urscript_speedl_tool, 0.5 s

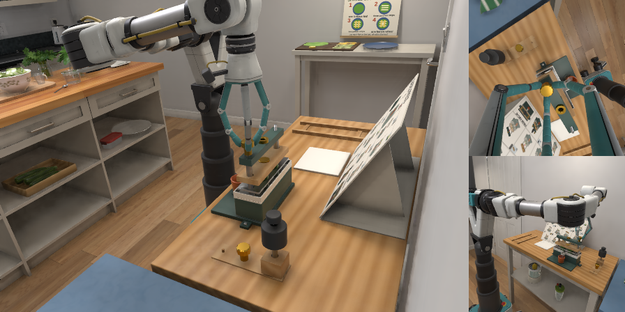R 4 329 723, 0 100 0, -5 0 100, 24, tips 0 -19 199, 16 9 199, -16 9 199. Base. Camera 539, -3 44 89, 100 8 0

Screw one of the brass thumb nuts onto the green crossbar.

speedl(in_tool([0.001, 0.000, 0.000, -0.01, 0.01, 2.05]), a=5)
rq_move(241)
set_thumb([0.000, 0.000, 0.000])
set_index([0.000, 0.000, 0.000])
set_middle([0.000, 0.000, 0.000])
set_base([0.000, 0.000, 0.000])
